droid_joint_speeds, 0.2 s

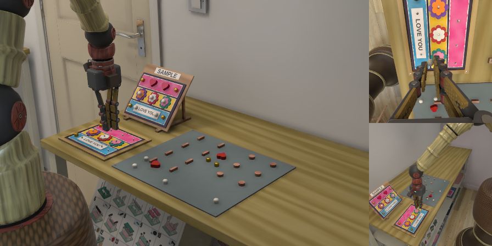R joints -61 29 28 82 0 41 124, 341 549 78, 0 0 -100, 89 45 0, 13. Torso joints 253. Base. Camera 83 -966 716, 29 87 -39, 95 -32 -3

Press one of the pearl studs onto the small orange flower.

[-0.24, 0.41, -0.18, -0.49, 0.00, 0.26, 0.24, 1.00, 0.000, 0.000, 0.000, 0.00]
